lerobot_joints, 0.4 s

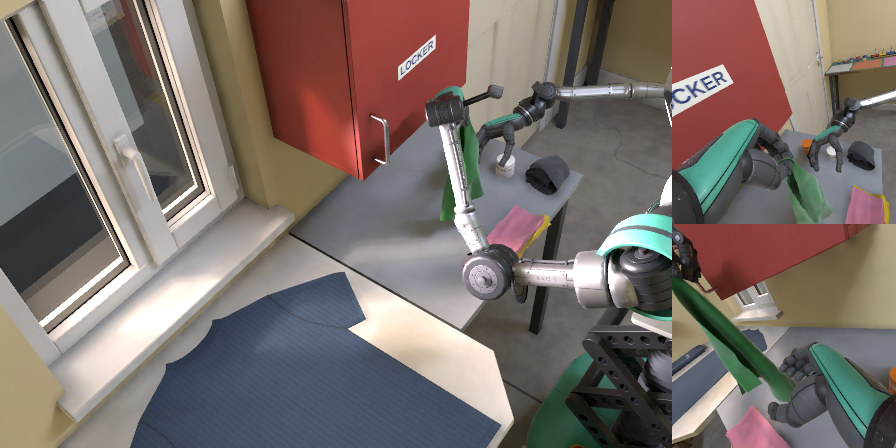R joints 64 54 -66 91 130 -40 4, 542 -83 943, -31 82 -48, 94 35 0, 48, tips 15 16 125, 21 78 125, 4 78 126, -12 79 121, -27 81 109. L joints 71 17 -21 91 69 -92 9, 550 34 1145, -9 -39 -92, -72 66 -21, 0, tips 15 -42 122, 21 -55 125, 4 -56 124, -12 -52 122, -28 -54 109. Torso joints 234. Base. Camera -88 1105 2169, 48 -48 -73, -77 -63 -9
{"right_j1.pos": 64.3, "right_j2.pos": 54.0, "right_j3.pos": -65.9, "right_j4.pos": 90.6, "right_j5.pos": 129.9, "right_j6.pos": -40.4, "right_j7.pos": 4.0, "right_grip.pos": 50, "right_thumb_x.pos": 14.8, "right_thumb_y.pos": 15.6, "right_thumb_z.pos": 124.5, "right_index_x.pos": 21.1, "right_index_y.pos": 78.0, "right_index_z.pos": 125.4, "right_middle_x.pos": 3.7, "right_middle_y.pos": 78.3, "right_middle_z.pos": 125.6, "right_ring_x.pos": -12.3, "right_ring_y.pos": 78.5, "right_ring_z.pos": 121.3, "right_little_x.pos": -27.1, "right_little_y.pos": 80.8, "right_little_z.pos": 109.2, "left_j1.pos": 71.1, "left_j2.pos": 17.2, "left_j3.pos": -21.4, "left_j4.pos": 91.3, "left_j5.pos": 69.0, "left_j6.pos": -92.5, "left_j7.pos": 9.1, "left_grip.pos": 0, "left_thumb_x.pos": 14.9, "left_thumb_y.pos": -42.2, "left_thumb_z.pos": 122.0, "left_index_x.pos": 21.0, "left_index_y.pos": -55.3, "left_index_z.pos": 124.8, "left_middle_x.pos": 4.0, "left_middle_y.pos": -55.9, "left_middle_z.pos": 123.9, "left_ring_x.pos": -12.4, "left_ring_y.pos": -52.2, "left_ring_z.pos": 121.6, "left_little_x.pos": -28.0, "left_little_y.pos": -53.8, "left_little_z.pos": 109.4, "t1.pos": 233.6, "forward.pos": 0.0, "left.pos": 0.0, "turn_left.pos": 0.0}

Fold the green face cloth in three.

{"right_j1.pos": 64.2, "right_j2.pos": 52.6, "right_j3.pos": -65.8, "right_j4.pos": 89.8, "right_j5.pos": 130.0, "right_j6.pos": -40.9, "right_j7.pos": 3.7, "right_grip.pos": 48, "right_thumb_x.pos": 14.7, "right_thumb_y.pos": 15.8, "right_thumb_z.pos": 124.5, "right_index_x.pos": 21.1, "right_index_y.pos": 77.8, "right_index_z.pos": 125.4, "right_middle_x.pos": 3.7, "right_middle_y.pos": 77.7, "right_middle_z.pos": 125.6, "right_ring_x.pos": -12.3, "right_ring_y.pos": 78.7, "right_ring_z.pos": 121.3, "right_little_x.pos": -27.0, "right_little_y.pos": 80.6, "right_little_z.pos": 109.2, "left_j1.pos": 73.5, "left_j2.pos": 16.1, "left_j3.pos": -22.1, "left_j4.pos": 86.5, "left_j5.pos": 72.0, "left_j6.pos": -94.2, "left_j7.pos": 1.8, "left_grip.pos": 0, "left_thumb_x.pos": 16.4, "left_thumb_y.pos": -44.8, "left_thumb_z.pos": 121.0, "left_index_x.pos": 20.8, "left_index_y.pos": -52.7, "left_index_z.pos": 123.0, "left_middle_x.pos": 4.0, "left_middle_y.pos": -55.7, "left_middle_z.pos": 123.8, "left_ring_x.pos": -12.5, "left_ring_y.pos": -52.1, "left_ring_z.pos": 121.6, "left_little_x.pos": -28.0, "left_little_y.pos": -53.7, "left_little_z.pos": 109.4, "t1.pos": 233.6, "forward.pos": -0.2, "left.pos": 0.0, "turn_left.pos": 0.0}
